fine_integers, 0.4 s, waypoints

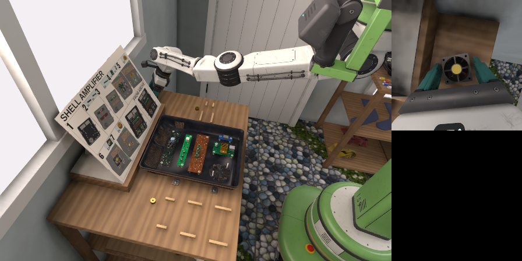R 1051 -31 21, 39 23 -89, 51 -86 0, 76. Base. Camera 548 789 778, 21 -66 -72, -93 -37 7
105055,-3134,2146,-28317,-7821,-6772,7604,0,0,0

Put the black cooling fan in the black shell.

105047,-3110,2186,-28343,-7979,-6677,4882,-13,14,0
